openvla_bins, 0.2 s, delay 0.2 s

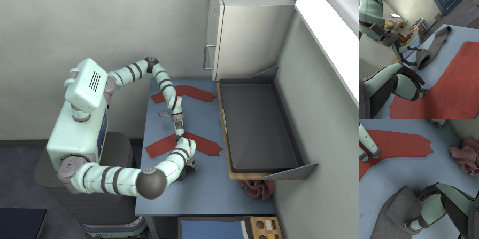R 14 236 1146, -52 57 63, 85 29 44, 61, tips 13 3 104, 18 76 105, 4 76 105. L -1 111 1243, 6 73 68, -28 -64 71, 9, tips 13 -29 104, 18 -50 105, 3 -50 105. Base. Camera 1072, -2 -63 -77

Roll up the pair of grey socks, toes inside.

128 128 128 128 128 128 179 128 132 128 128 126 128 128 126 128 128 128 128 128 128 128 29 128 128 128 128 128 128 128 128 128 128 128 128
